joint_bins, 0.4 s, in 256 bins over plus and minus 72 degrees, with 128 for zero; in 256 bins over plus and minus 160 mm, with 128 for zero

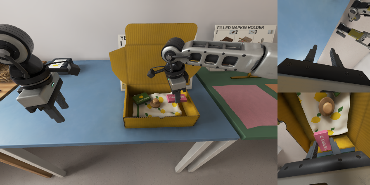R joints 93 26 -97 91 -94 98 -30, 468 -140 99, 2 -26 -96, 100 8 -1, 38. L joints 119 70 -111 130 -79 89 -15, 325 260 152, 0 0 -100, -96 -29 0, 44. Torso joints 359. Base. Head 3 43. Camera 123 4 437, 73 4 -68, 5 -100 0

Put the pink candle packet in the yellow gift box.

119 129 123 126 120 119 128 70 128 128 128 128 128 128 128 103 128 128 128 128 128 128
